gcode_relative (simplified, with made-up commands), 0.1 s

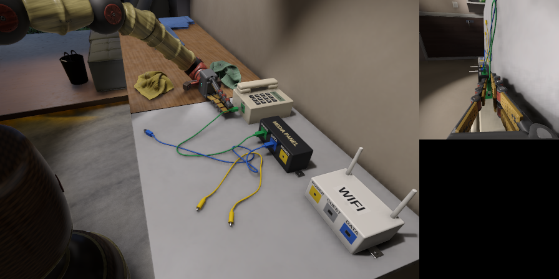R 737 -153 751, -23 -96 -14, 1 14 -99, 10. Camera 227 -643 1175, 51 58 -63, 76 -65 1

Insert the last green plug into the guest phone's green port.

G91 G1 X2.1 Y-0.7 Z-0.1 A0.0 B0.0 C0.0 S5.7
